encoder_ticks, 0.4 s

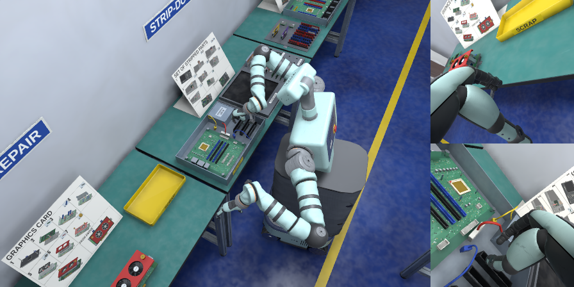R joints 122 43 -82 127 109 -112 152, 434 -7 119, 0 0 -100, 100 -8 0, 11, tips 13 22 104, 13 56 105, 5 36 63. L joints -44 68 72 138 100 -96 78, 319 489 113, -1 0 -100, -87 -50 0, 81, tips 13 10 103, 18 -89 104, 3 -90 105. Torso joints 142. Base. Camera 81 1096 1511, 24 -54 -80, -94 -33 -6
3431,2540,1109,3491,3285,769,3775,11,13,22,104,13,56,105,5,36,63,1552,2824,2871,3616,3188,954,2934,81,13,10,103,18,-89,104,3,-90,105,142,0,0,2048

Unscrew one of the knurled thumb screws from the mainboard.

3460,2374,1046,3462,3261,784,3910,12,13,23,104,13,55,105,5,36,62,1552,2826,2872,3617,3188,953,2937,81,13,10,103,18,-89,104,3,-90,105,142,0,0,2048
